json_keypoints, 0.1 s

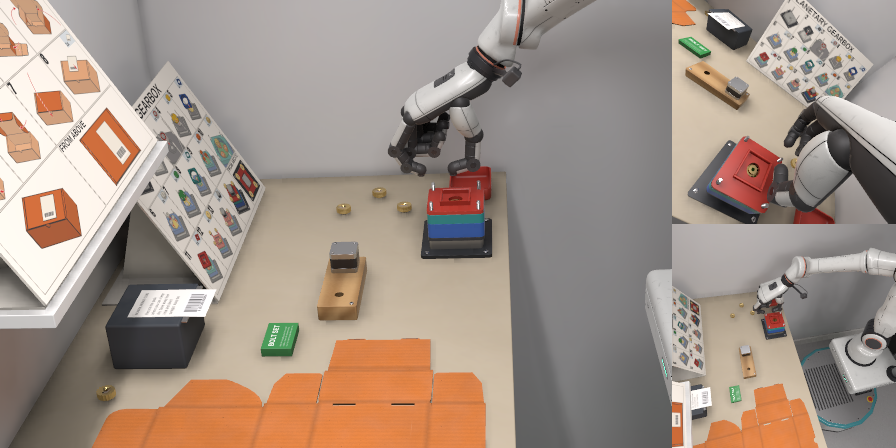R 503 -276 904, 3 1 -100, 100 -1 3, 18, tips 24 38 154, 25 94 156, 8 62 104, -14 57 93, -30 55 84. Base. Camera 423 1433 1677, 13 -89 -44, -99 -11 -9
{"arm": {"points": [499.3, -277.5, 1024.3, 484.3, -276.4, 903.8, 522.4, -276.6, 905.0], "thumb": [23.6, 38.2, 153.7], "index": [24.5, 93.7, 155.9], "middle": [8.4, 61.6, 104.3], "ring": [-14.3, 56.8, 92.8], "little": [-30.1, 55.5, 83.6]}, "base": [0.0, 0.0, 0.000]}

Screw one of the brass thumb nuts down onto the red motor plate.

{"arm": {"points": [532.2, -324.7, 1013.4, 518.1, -324.3, 893.0, 553.2, -324.5, 894.0], "thumb": [24.4, 40.3, 154.8], "index": [24.7, 92.6, 156.7], "middle": [8.4, 61.8, 105.7], "ring": [-14.4, 57.1, 94.0], "little": [-29.7, 55.0, 84.3]}}
